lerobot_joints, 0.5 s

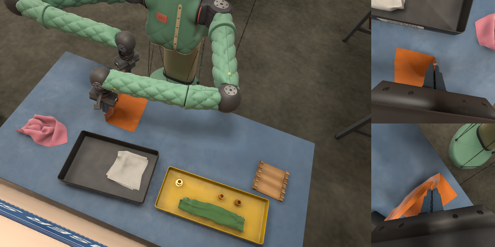R joints 102 41 -93 136 -81 91 -149, 503 -86 124, 1 -8 -100, -90 44 -4, 2. L joints 95 23 -89 103 87 -86 -97, 742 -80 125, 14 -7 -99, 4 -100 7, 2. Torso joints 545. Base. Camera 1150 372 1089, -45 -8 -89, -35 93 9
{"right_j1.pos": 101.7, "right_j2.pos": 40.7, "right_j3.pos": -93.4, "right_j4.pos": 136.0, "right_j5.pos": -81.2, "right_j6.pos": 91.4, "right_j7.pos": -149.2, "right_grip.pos": 2, "left_j1.pos": 95.3, "left_j2.pos": 23.2, "left_j3.pos": -89.5, "left_j4.pos": 103.3, "left_j5.pos": 87.3, "left_j6.pos": -86.0, "left_j7.pos": -97.3, "left_grip.pos": 2, "t1.pos": 545.3, "forward.pos": 0.0, "left.pos": 0.0, "turn_left.pos": 0.0}

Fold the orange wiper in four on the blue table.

{"right_j1.pos": 102.2, "right_j2.pos": 32.7, "right_j3.pos": -97.5, "right_j4.pos": 133.8, "right_j5.pos": -82.5, "right_j6.pos": 95.6, "right_j7.pos": -144.4, "right_grip.pos": 0, "left_j1.pos": 91.6, "left_j2.pos": 29.7, "left_j3.pos": -88.1, "left_j4.pos": 107.6, "left_j5.pos": 85.5, "left_j6.pos": -78.4, "left_j7.pos": -97.5, "left_grip.pos": 0, "t1.pos": 546.3, "forward.pos": 0.0, "left.pos": -0.1, "turn_left.pos": 0.0}
